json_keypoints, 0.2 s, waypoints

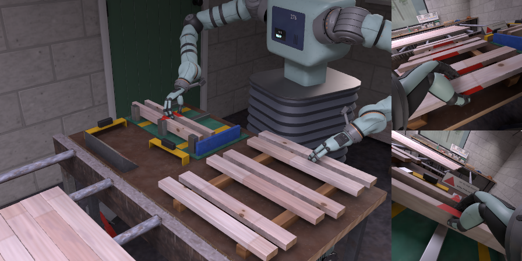R 495 -121 54, 13 41 -90, 96 17 21, 15, tips 12 25 104, 17 52 105, 4 53 105. L 199 347 46, 21 -52 -83, -95 -30 -5, 50, tips 13 -8 104, 18 -71 106, 3 -70 105. Base. Camera 1069 1178 705, -41 -80 -45, -89 45 1
{"right": {"points": [479.2, -169.9, 163.0, 477.7, -124.0, 50.7, 511.3, -118.1, 58.1], "thumb": [12.0, 24.8, 103.9], "index": [17.2, 52.0, 104.9], "middle": [3.5, 52.7, 105.1]}, "left": {"points": [173.9, 409.1, 145.4, 165.8, 336.1, 44.2, 232.3, 357.0, 47.9], "thumb": [13.0, -8.1, 104.2], "index": [18.2, -70.7, 105.6], "middle": [3.2, -70.5, 105.1]}, "base": [0.0, 0.0, 0.000]}

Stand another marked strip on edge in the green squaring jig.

{"right": {"points": [474.7, -168.9, 162.5, 483.7, -121.4, 52.1, 504.9, -117.9, 57.6], "thumb": [12.0, 23.8, 103.9], "index": [17.2, 53.0, 104.9], "middle": [3.5, 53.7, 105.1]}, "left": {"points": [173.9, 409.4, 142.2, 170.4, 337.8, 41.4, 227.5, 355.8, 44.5], "thumb": [12.9, -13.7, 104.2], "index": [18.2, -65.7, 105.6], "middle": [3.2, -65.8, 105.0]}, "base": [0.0, 0.1, 0.000]}
